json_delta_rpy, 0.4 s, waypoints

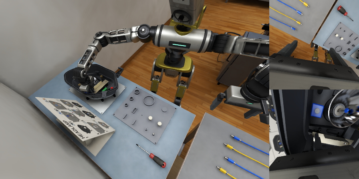R 401 -522 91, -1 0 -100, -99 -13 1, 7. L 459 240 366, 0 0 -100, 0 -100 0, 110. Base. Camera 763 -15 836, -52 -23 -82, -32 94 -7

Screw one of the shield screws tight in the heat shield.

{"right": {"position": {"x": -0.1, "y": 0.0, "z": 0.0}, "rotation": {"roll": 0.0, "pitch": 0.0, "yaw": 0.1}, "grip": 0.16}, "left": {"position": {"x": 0.1, "y": -0.5, "z": 0.3}}}
